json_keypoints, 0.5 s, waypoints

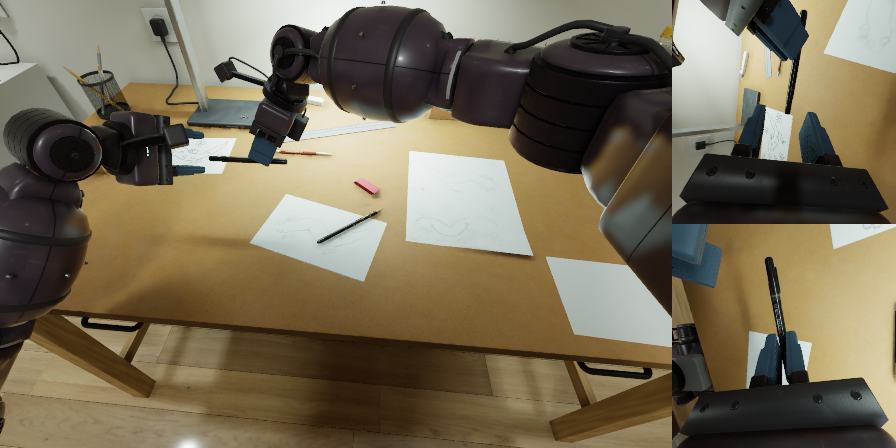R 753 178 116, -16 45 -88, 99 1 -17, 9. L 706 277 146, 73 -41 -54, -59 0 -80, 43. Camera 306 7 446, 66 6 -75, 9 -100 0
{"right": {"points": [771.7, 123.9, 222.1, 738.4, 177.6, 119.0, 767.2, 177.8, 114.0]}, "left": {"points": [617.7, 326.5, 211.0, 687.0, 277.4, 120.7, 724.2, 277.3, 171.0]}}

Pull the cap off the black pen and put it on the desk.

{"right": {"points": [768.3, 129.9, 220.4, 738.3, 183.9, 117.0, 757.9, 184.1, 113.4]}, "left": {"points": [623.7, 323.3, 205.8, 693.1, 274.3, 115.4, 730.3, 274.1, 165.7]}}
